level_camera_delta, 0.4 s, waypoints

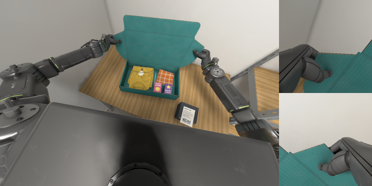R 350 424 481, -69 9 72, 72 -1 69, 0, tips 13 31 104, 20 42 105, 3 43 104, -10 43 102, -23 47 92. L -131 424 569, 82 42 38, 42 1 -91, 0, tips 13 -32 104, 20 -42 105, 2 -44 105, -10 -47 103, -23 -52 92. Base. Camera 1490, 0 91 40, 100 0 0

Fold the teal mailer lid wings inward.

R497500492500532501501t503527487i497488495m500496498r500496498l500497499 L500500492500467499500t503476488i497511494m501507496r500505498l500502500 B500500500
